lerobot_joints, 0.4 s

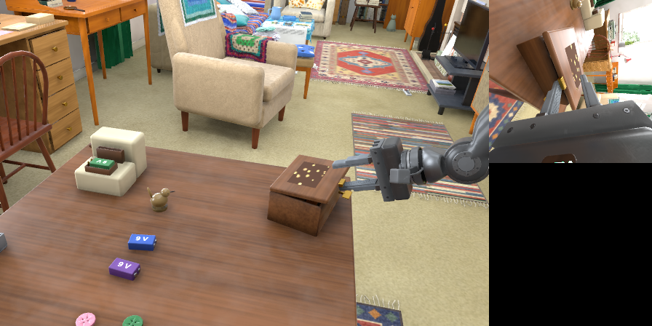R joints -57 -39 -146 133 -27 -42 -104, 121 -571 104, 43 -79 -44, 20 -39 90, 38. Camera 677 -123 511, -50 -71 -50, -84 55 5
{"j1.pos": -56.9, "j2.pos": -39.1, "j3.pos": -145.6, "j4.pos": 133.0, "j5.pos": -27.3, "j6.pos": -41.6, "j7.pos": -104.1, "grip.pos": 35}

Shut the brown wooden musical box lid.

{"j1.pos": -53.7, "j2.pos": -43.7, "j3.pos": -142.9, "j4.pos": 133.3, "j5.pos": -26.8, "j6.pos": -45.3, "j7.pos": -109.6, "grip.pos": 35}
